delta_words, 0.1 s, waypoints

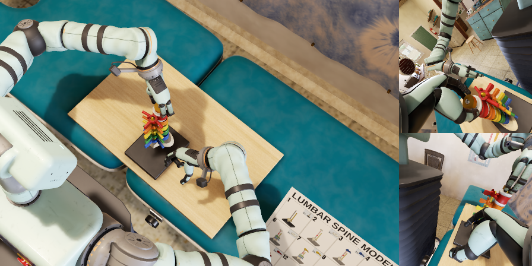R -3 1423 475, -35 89 -30, -66 -1 75, 34, tips 12 7 104, 13 71 105, 5 36 62. L -48 1326 624, -1 100 1, -61 -1 79, 31, tips 15 -18 104, 20 -61 105, 5 -61 105. Camera 2339, 4 92 38, 100 -4 0

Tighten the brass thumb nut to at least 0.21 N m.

R right 0 tipaway 0 close 1t500500500m500500500 L right 1 up 1 near 1 tipnear 1 ccw 39 open 1t499501500i500500500m500499500
